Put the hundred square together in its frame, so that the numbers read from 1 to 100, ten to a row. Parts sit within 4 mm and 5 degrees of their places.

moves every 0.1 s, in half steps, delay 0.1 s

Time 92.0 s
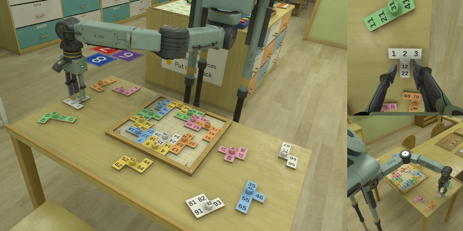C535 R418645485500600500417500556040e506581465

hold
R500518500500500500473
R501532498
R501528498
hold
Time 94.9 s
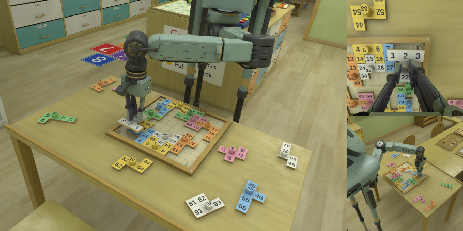C535 R484639439500600500415500553019e575577452

R589500439500498500500
R590500437
R589500439
R587500440e554508521
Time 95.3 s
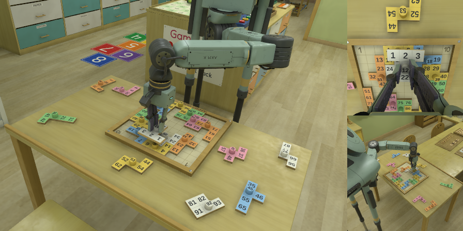C535 R502639426499600500415499553019e590578456

R579500446499498498500e545510518
R566502455
R547508468
R529514481500500500500
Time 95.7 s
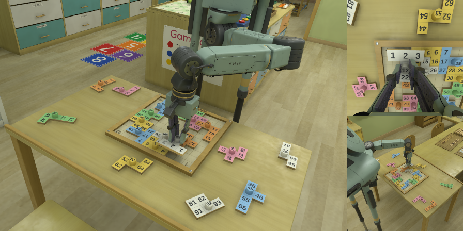C535 R518639416500600500415500552019e598580459

R513510491
hold
hold
R500500500
